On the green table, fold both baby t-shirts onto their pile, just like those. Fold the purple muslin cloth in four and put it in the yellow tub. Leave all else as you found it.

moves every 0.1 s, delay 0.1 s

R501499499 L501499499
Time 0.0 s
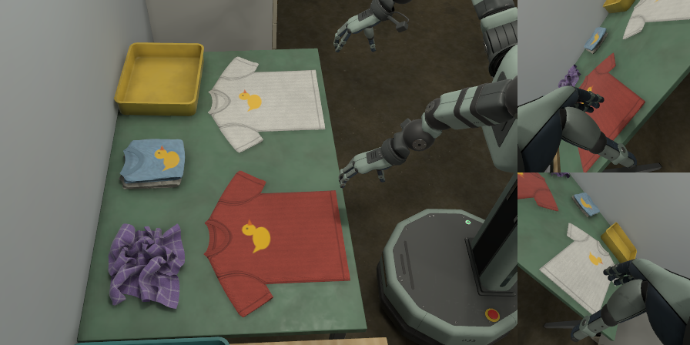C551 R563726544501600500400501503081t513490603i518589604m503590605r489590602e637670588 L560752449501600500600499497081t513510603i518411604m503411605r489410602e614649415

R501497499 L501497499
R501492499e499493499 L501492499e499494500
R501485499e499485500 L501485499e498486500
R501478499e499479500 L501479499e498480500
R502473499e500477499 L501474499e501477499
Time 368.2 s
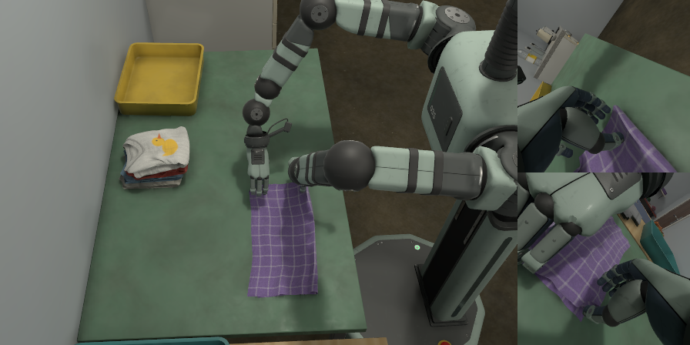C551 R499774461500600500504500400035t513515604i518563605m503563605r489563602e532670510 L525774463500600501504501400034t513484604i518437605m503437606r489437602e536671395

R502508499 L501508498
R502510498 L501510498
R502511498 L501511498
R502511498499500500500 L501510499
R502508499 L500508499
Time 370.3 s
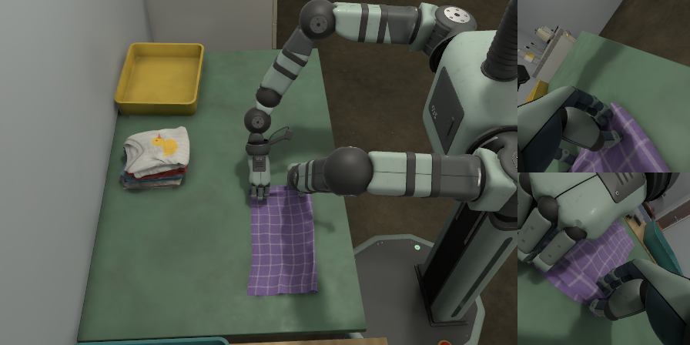C551 R500780460500600498504498400011t512527605i517552606m503549605r489549602e531676509 L524779463500600502504502400019t513481605i518447606m503450605r489451602e536676396

Rt500505500m500495500r500495500 Lm500506500r500505500
Rt500505500m500494500r500495500 Lm500506500r500506500
Rt500506500m500494500r500495500 Lm500506500r500506500
Rt500507500m500499500r500495500 Lm500506500r500506500
Rt500508499r500495500 Lm500506500
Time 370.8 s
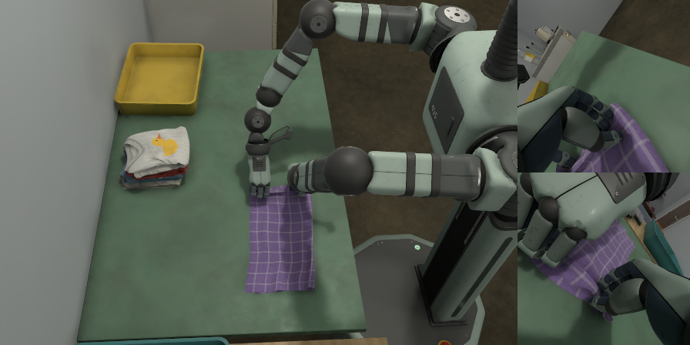C551 R500780460500600499504499400005t512530605i517552606m503544606r489543602e531676509 L524779463500600502504502400015t512481605i518449605m503457606r489458602e536676396

Rt501515495i500491498m501495498r500498500 Lt501485497i500506498m500503498r501500500
Rt503526488i499484495m501490496 Lt502473491i499513495m501505496
Rt505533481i499479491m501487494 Lt504464485i499517493m501507495r500499500
Rm501488494 Lt504473487
Lt504475488
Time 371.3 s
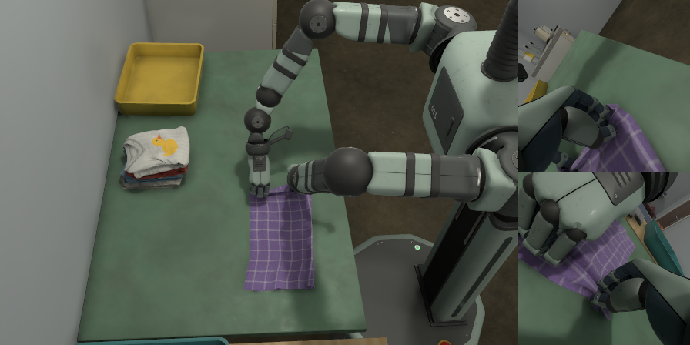C551 R499780460500600499504499400000t512534605i518548605m503544606r489540602e531676509 L524780462500600501504501400000t513469602i517457603m504461604r490460602e536676396

L502503499501500500500i500511495m500508496r500501500
Rm503489495 Lt503475488r500502500
R501504501500500500500 Li499512495m500509496
R501504501499500500500 L501503499501500499500t502474487
Lm501510496
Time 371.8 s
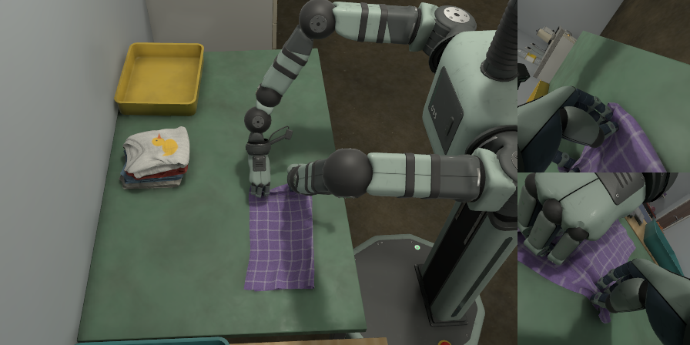C551 R500780460499600498504498400000t512534605i518547605m501543605r489540602e531676509 L524780463499600503504503400000t515469603i520458603m504462604r489461602e536677395

R501504501499500499500 L502503498501500500500t501473487i497512495
R501504501499500499500 L502503498501500500500
Lt502472486i497512494
Lt502471486i500515493
L502504498500500500500i500516492
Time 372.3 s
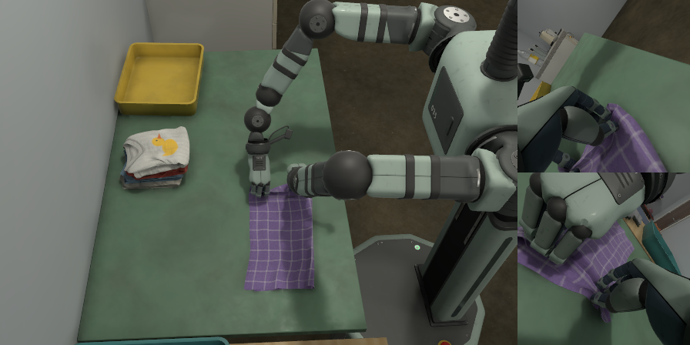C551 R500780461500600497504497400000t512534605i519547605m501543605r489540602e531676510 L524780463499600505504505400000t516468603i517457604m503463604r489462602e536677395

hold
Lt501473485i499518491
L502504498500500499500
hold
hold
hold
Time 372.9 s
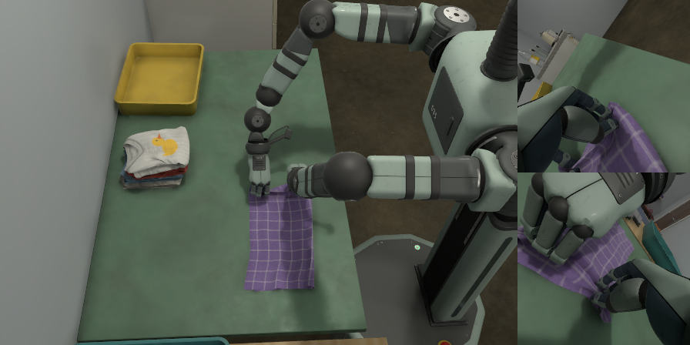C551 R500780461500600497504497400000t512534605i519547605m501543605r489540602e531676510 L524780463499600506504506400000t518466603i518456605m503463605r489462602e536677394

Li498518491
hold
hold
hold
hold
hold
Lt499474486
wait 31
R501501500 L502501497
R501498500 L502498497
R500492498 L501493497
R500487496 L502487496t497475486
R501483494r500499500 L502484495e501488491
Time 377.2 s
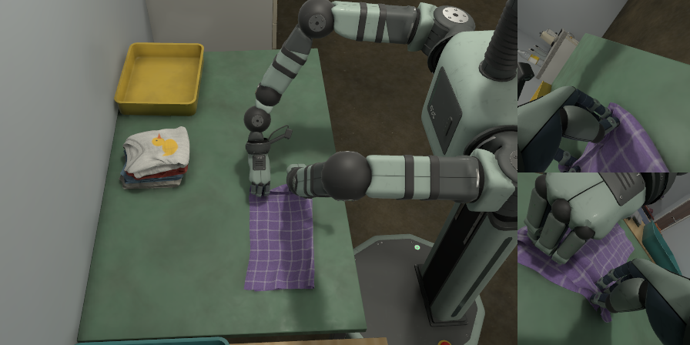C551 R500779460501600497504497400000t512534605i519547605m501543606r489540602e532675510 L524779462500600505504505400000t520465603i517456605m503464604r489462602e536676394

R502482493 L502483494e501489491
R501482491 L502484491499500500500e502486490
R500484489499501500500 L502485489
R501486489 L502487488498500500500
R501489489 L502490488
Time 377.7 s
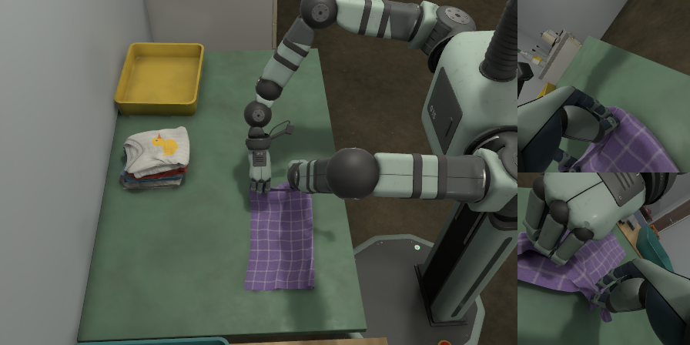C551 R500771456500600496503496400000t513534605i519547605m501543606r489539602e532668509 L524770458500600504504504400000t520465603i517456605m503464604r489462602e537668389

R501492491 L502492490498500500500
R500494493500501501500 L501495493
L501497496
hold
hold
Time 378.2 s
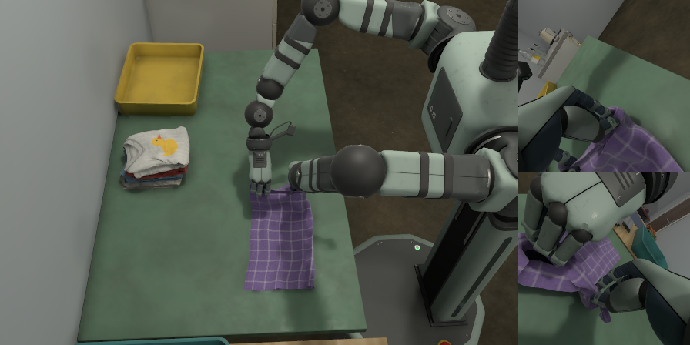C551 R500767452500600496502496400000t513534605i519547605m501543606r489539602e532665507 L524767454500600502504502400000t520465603i517456605m503464604r489462602e538664387

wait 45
R501499500
R501497497 L502498497
R501495493 L502495493
R501492487 L502492487499500500500
R501491483 L502491482
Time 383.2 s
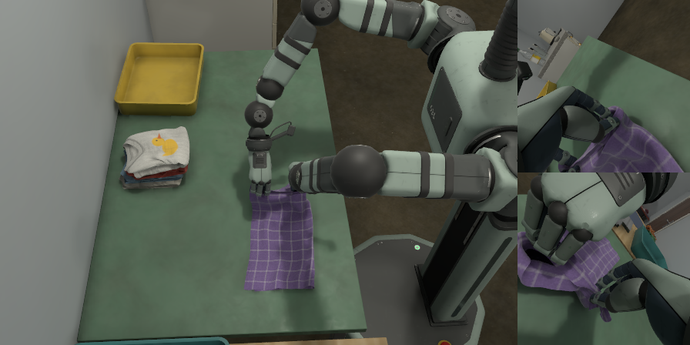C551 R500766451500600496502496400000t513534605i519547605m501543606r489539602e532665507 L524766453500600502504502400000t520465603i517456605m503464604r489462602e538663385

R501492479500501500500 L501493477499500500500
R500494475 L501495475
R499496473499501500500 L501497474
R499499473499502500500e498509487 L501499473
R500500474499502500500m503489494e498510487 L500501472
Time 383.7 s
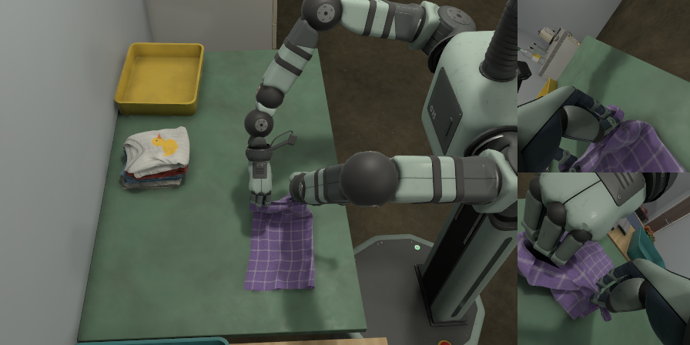C551 R500763439500600496501496400000t513534605i519547605m501543606r489539602e532664500 L524763441500600500504500400000t520465603i517456605m503464604r489462602e541658377

R500501474498502500500e498512486 L500501473
R499502474e499513486 L501502474
R499504475499502501500e498515484 L500504474
R499506475498502501500e499516483 L500507474
R499509475498502500500 L500510474
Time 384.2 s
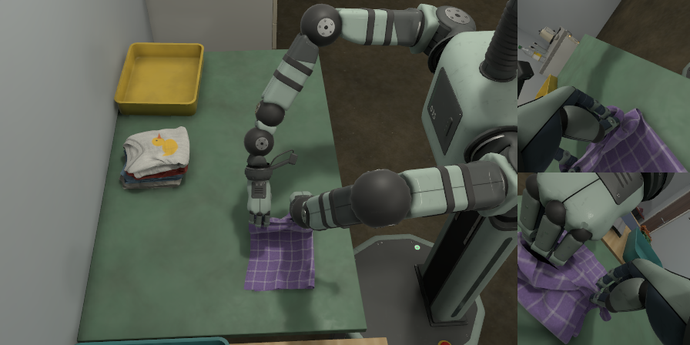C551 R499764425500600493498493400000t514534605i519547605m502543606r489539602e532669493 L523764426500600500504501400000t520465603i517456605m503464604r489462602e544657368

R499510476 L500512475
R499511477499501501500 L500512476
R499512477498502501500 L500513477
R499512478 L501513477499500500500
R500512481499501500500 L501512480
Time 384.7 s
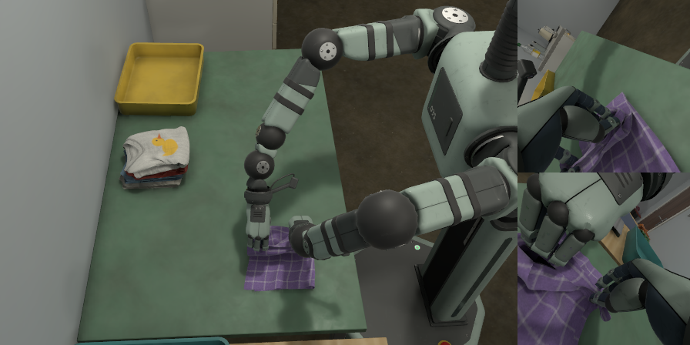C551 R498770411500600491495491401000t514534605i519547605m502543606r489539602e532679483 L523770413500600501503501400000t520465603i517456605m503464604r489462602e545661361

R500511484 L501512483
R500508488 L501509488
R500505493 L501506491
R500502497499501501500 L502503496
hold
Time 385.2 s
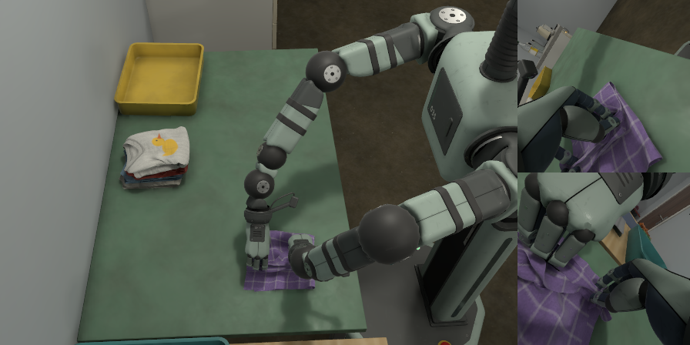C551 R498776403500599490494490401000t514534605i519547605m502543606r489539602e535687476 L523775404500600500503500400000t520465603i517456605m503464604r489462602e546665357

hold
R500499503500500500500
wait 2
L502500501
R501498502
hold
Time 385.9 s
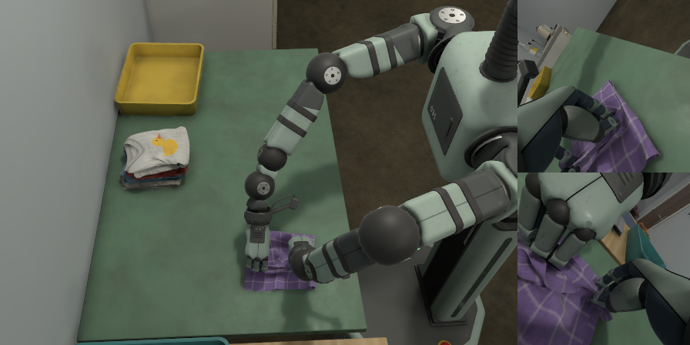C551 R498776403499599489493489401000t514534605i519547605m502543606r489539602e535688476 L523775404500600500503500400000t520465603i517456605m503464604r489462602e546665357

hold
R500499502
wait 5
R500499503 L501500503
R500500503501500500500 L501501505
R501501504 L502501507
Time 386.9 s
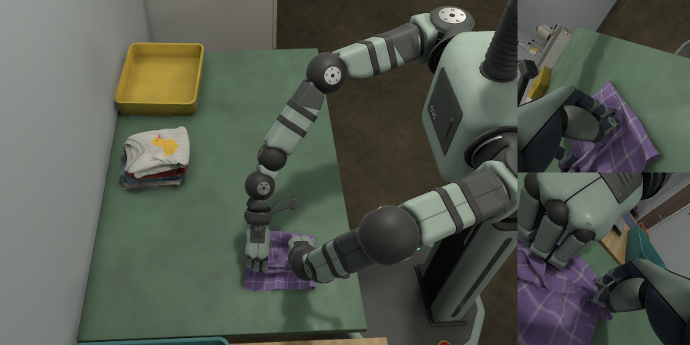C551 R498776403499599489493489401000t514534605i519547605m502543606r489539602e535688476 L523776404500600500503500400000t520465603i517456605m503464604r489462602e546665357

R501501505 L502501509
R501501506501500500500 L502502510
R501502507502500500500 L502503511
R502502506 L502503511
R502502506 L503502510
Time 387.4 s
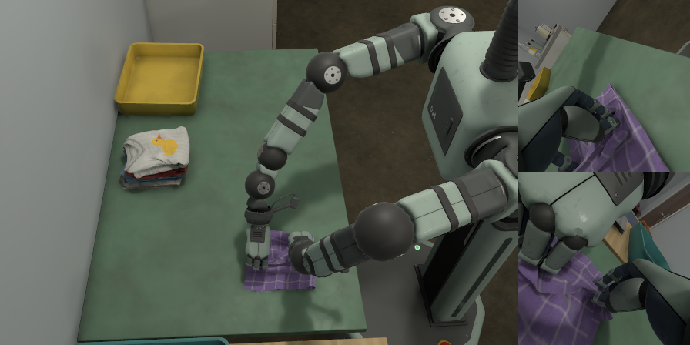C551 R499777405500600492493492401000t514534605i519547605m502543606r489539602e535687476 L523777409500600500503500400000t520465603i517456605m503464604r489462602e545667360

R502502506501500500500 L503502508
R501501505 L502501506
hold
hold
hold
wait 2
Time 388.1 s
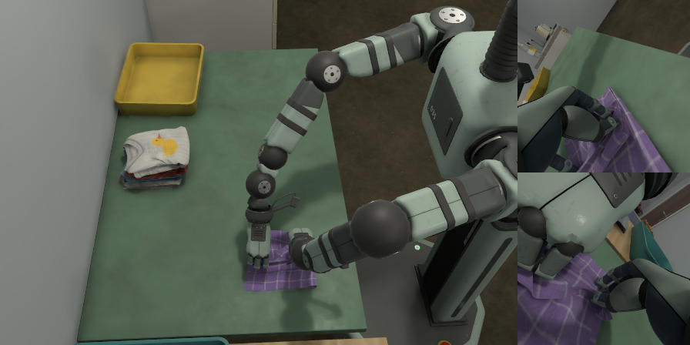C551 R499778406500600493493493401000t514534605i519547605m502543606r489539602e534687477 L523777411500600500503500400000t520465603i517456605m503464604r489462602e544667361

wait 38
R500499500 L502499499e501503497
R500498498 L501498496e502502495
R500497496499500501500 L501498493
R500497494498501501500 L501498490
R501498492497501500500 L501498487
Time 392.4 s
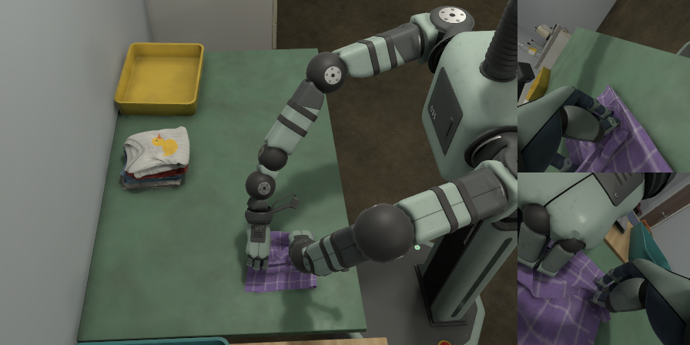C551 R499777404499600492493492401000t514535605i519547605m502543606r489539602e535687476 L523777408500600500503500400000t520465603i517456605m503464604r489462602e545667359

R500499490497501500500 L501499485
R500500491497502501500 L501501486
R501501492 L501502487
R500501495498501500500 L501502491
R500501497 L501501494
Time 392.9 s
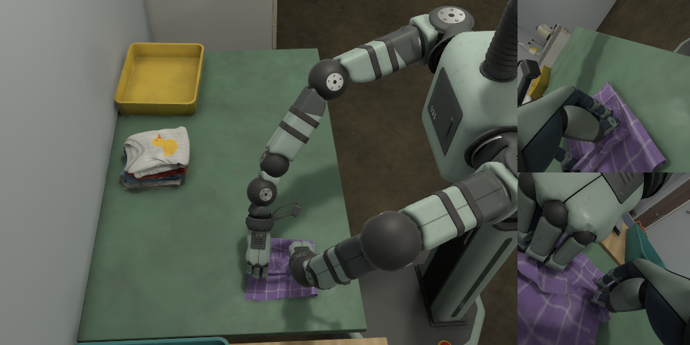C551 R499778399499599488490487401000t514535605i519548605m502543606r489539602e536690474 L523777401500600500503500400000t520465603i517456605m503464604r489462602e547667356

hold
hold
hold
hold
hold
hold
hold
hold
L502500501
hold
hold
hold
hold
R501499502
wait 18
R501499501t502529484i498485493m502490495r500501500 L501500499t497478488i499516492m501505496r500499500
R501499500t500514493i498494497m501500498r500509501 L501500498t495491496i500504497m500494500r499491501
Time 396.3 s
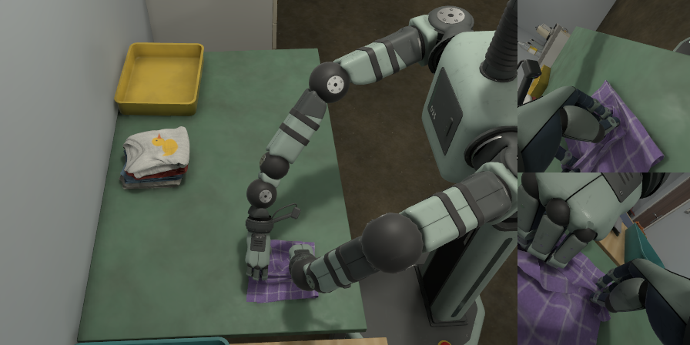C551 R498778398499599486490486401000t515535605i519548605m502543606r489539602e536692473 L523777400500600500503500400000t520465603i517456605m503464604r489462602e547667355

R501499499t498493499i498507500m500512499r499517500 L502500498t493509501i500489500m499482501r499485501
R501500499t497483500i499512500m499517500r500519500 L501500498t492517502i501485500m500481501r500480500
R501499499t498481500i499513500m500515499 L501500498t492520502i500485500m500484500r500486499
R502499499i500509500m500509500r501508500 L500499497t495518501i500487500m501488500r501491499
R502499499t500495500i500503500m500502500 L500499497t497513500i500492500m500494500
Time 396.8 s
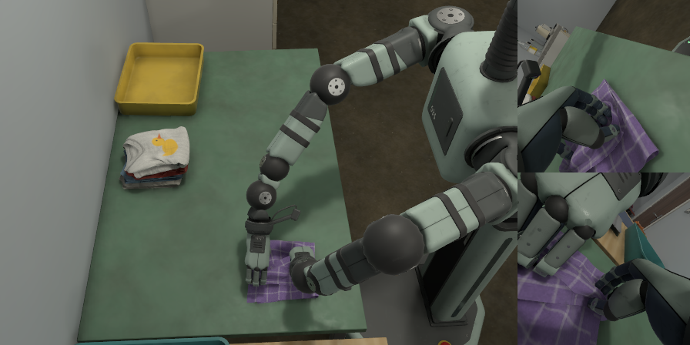C551 R498778396499599487490487401027t512520604i518560605m503560605r489559603e537693472 L523778398500600500503500400024t513479604i518441605m503444605r489442602e548667354

R502499499 L500499498t500502500i500499500
R502499499i500499500 L501499498t501497500i500503500
R502498499t500501500 L501498498t502495500
R501493499 L502494498500499500500
R501487499 L502489497500497500500
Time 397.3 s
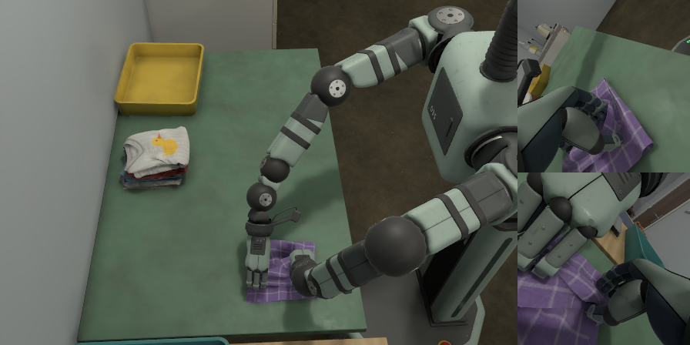C551 R498778395499599487490487401030t512518604i518561605m503560605r489561603e537693471 L523777396500600500504500400031t512483604i517439605m503440605r489440602e548667353

R501482500499499501500 L503484496500494500500
R501480500499498501500 L504482496500492500500
R500484501500498500500 L504486498500490500500
R499491502500498500500 L504492501500488500500
R499496504500497500500 L503495503500487500500
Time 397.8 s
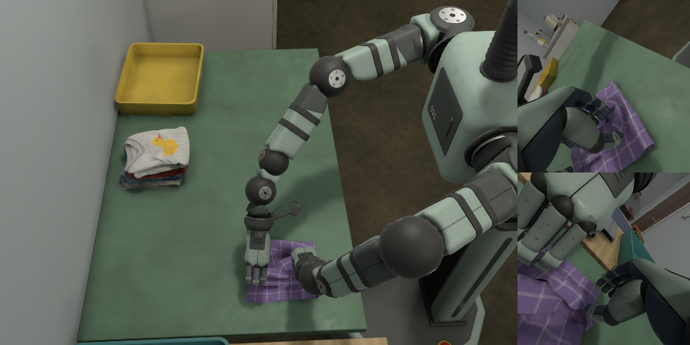C551 R498770395499599486492486401030t512518604i518561605m503560605r489561603e536686472 L524770394500600500515500401029t513482604i517440605m503440605r489440602e553661349

R498496505501497500500 L503495504500485500500
R499496506501497500500 L503496505500484500500
R500496507501497500500 L504496506500483500500e507503491
R499497509501497500500 L504496506500483500500e506502492
R499497509501497500500 L503496507500482500500
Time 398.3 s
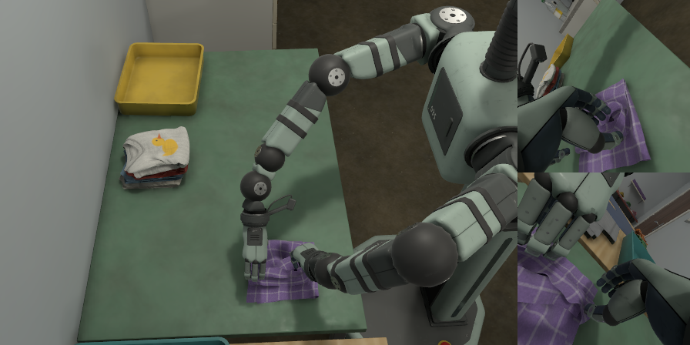C551 R497769397500599487497487401030t512518604i518561605m503560605r489561603e536686473 L526769396500600500542500409029t513482604i517440605m503440605r489440602e557660345

R499497509501497500500 L503498507500482500500
R500498510502497500500 L503498508500482501500
R500498510502497500500 L503498508500482501500
R500498510501497500500 L503498508500481500500
R500498510501497500500 L502498508500481500500
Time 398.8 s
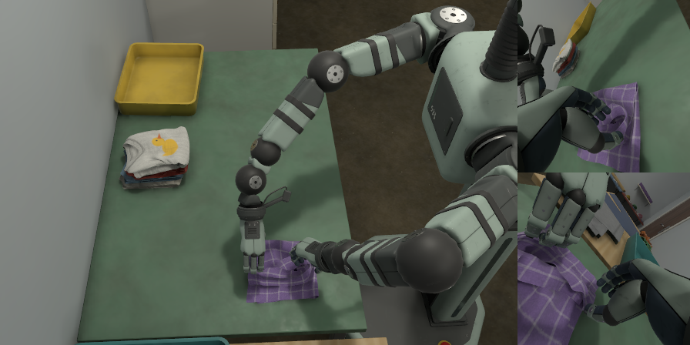C551 R496768401500600490503490401030t512518604i518561605m503560605r489561603e535685474 L527767399500600500569500428029t513482604i517440605m503440605r489440602e557660344

R500498510502497500500 L502499508500482500500
R500499509502497500500 L502499508500482500500
R500499508501498500500 L501499508500482500500
R501499508501498500500 L501500508500482500500
R501498508501498501500 L501500507500482500500
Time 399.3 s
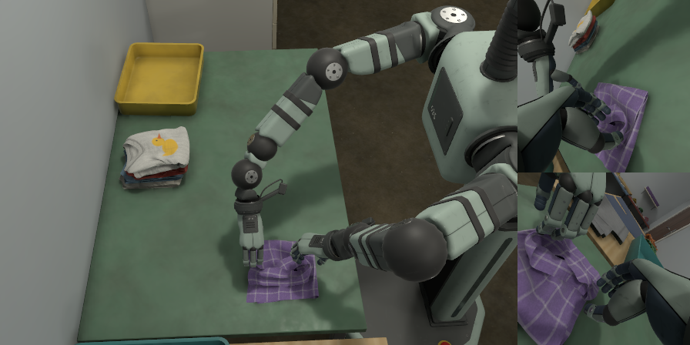C551 R495768406501600493508493401030t512518604i518561605m503560605r489561603e534684476 L527767403500600500591500459029t513482604i517440605m503440605r489440602e551661352

R502499507501498501500 L501499507500483500500
R502500507501498500500 L501500507500483500500
R502500507 L501501508500483500500
R502500507501499500500 L500501508500482500500
R502500507501498500500 L499500507500482501500
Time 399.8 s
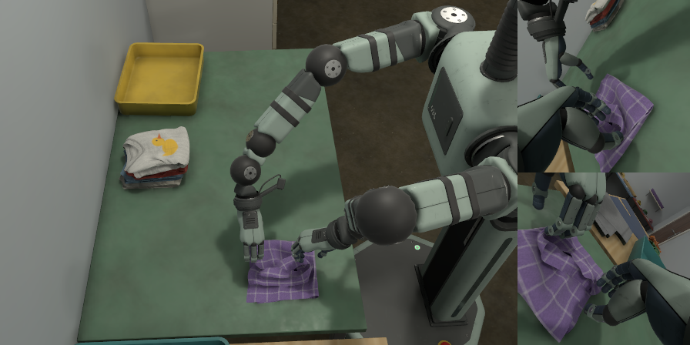C551 R495768409501600495511495401030t512518604i518561605m503560605r489561603e534683477 L527768406500600500599500486029t513482604i517440605m503440605r489440602e544660365

R503501507501498500500 L500500507500482501500
R503501507 L500501507500482500500
R503501507501499501500 L500501507500482500500
R503501507501498501500 L500502507500482501500e495512529
R504501506501498500500 L499502507500482501500e497512527
